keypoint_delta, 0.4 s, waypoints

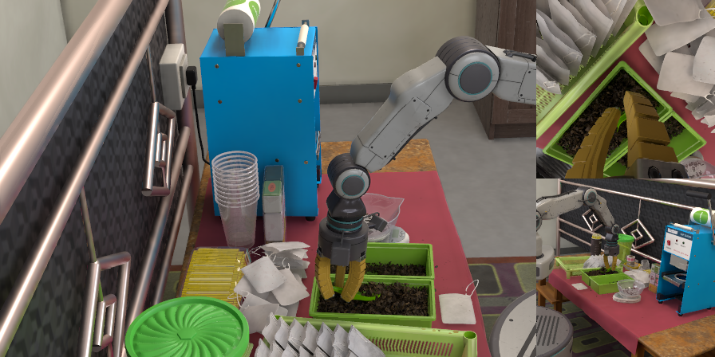R 78 955 1321, -9 100 -1, -77 -7 63, 17. Camera 1024, -3 47 88, 100 5 0

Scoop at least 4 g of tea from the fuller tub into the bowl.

R492494500514499506525503496
